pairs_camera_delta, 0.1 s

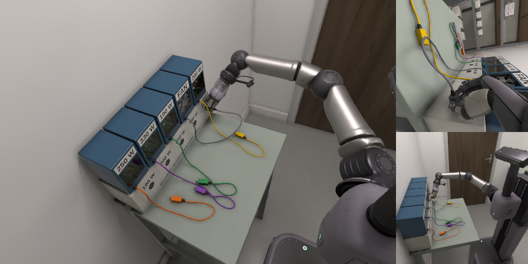R 51 -101 922, -38 50 78, -45 63 -63, 16, tips 17 26 104, 21 55 106, 5 55 106, -9 36 47. Base. Camera 1579, -13 -63 -77

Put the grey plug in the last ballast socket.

position x=+10 y=-13 z=-33 rotation rx=-0.3 ry=+2.2 rz=+0.9 grip=+11 thumb thumb_x=-2 thumb_y=-8 thumb_z=+0 index index_x=-1 index_y=+6 index_z=-1 middle middle_x=+0 middle_y=+6 middle_z=+0 ring ring_x=+0 ring_y=-1 ring_z=+4 | base forward=+0 left=+0 turn_left=+0.0
